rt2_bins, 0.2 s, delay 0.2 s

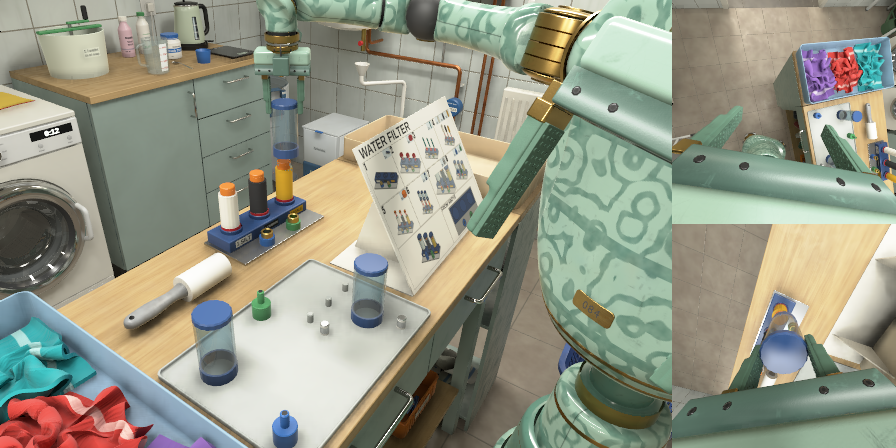R 334 -677 269, -2 0 -100, -91 41 1, 56. L 466 176 443, 41 -7 -91, 13 -98 13, 110. Base. Camera 670 315 598, -37 -78 -51, -91 41 3

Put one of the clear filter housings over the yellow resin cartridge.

0 127 123 121 128 128 128 137 128 128 128 128 128 128 0 128 128 128
